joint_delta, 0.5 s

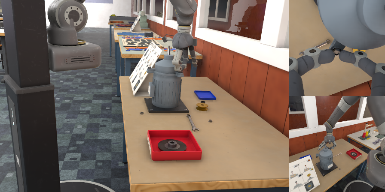R joints 0 31 -12 110 -3 47 -57, 566 -87 210, 0 0 -100, 89 45 0, 7, tips 0 -17 158, 30 122 159, 0 14 160, -30 121 160. Torso joints 762. Base. Camera -317 -1035 488, 55 77 -31, 82 -57 4

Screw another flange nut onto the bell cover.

R410515387501588514837493t500505497i500490507m500491495r500486510 B500500500
